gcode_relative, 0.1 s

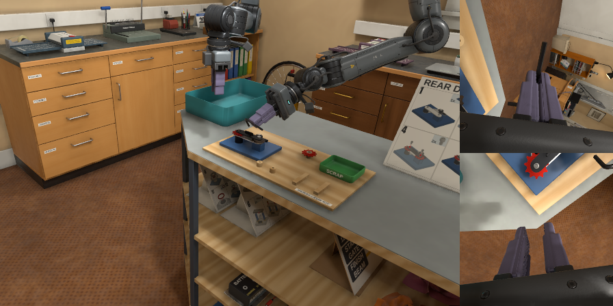R 437 -89 1068, 0 0 -100, 52 86 -1, 22. L 450 73 1012, 81 -30 -50, 47 -17 86, 5. Base. Camera 1254 641 1409, -69 -56 -46, -65 76 4

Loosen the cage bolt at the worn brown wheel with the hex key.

T1 G91 G1 X1.3 Y8.1 Z-0.5 A-0.1 B0.0 C9.1 S21.6
T2 G91 G1 X0.9 Y-9.8 Z3.6 A-2.3 B-5.8 C-0.9 S0.0
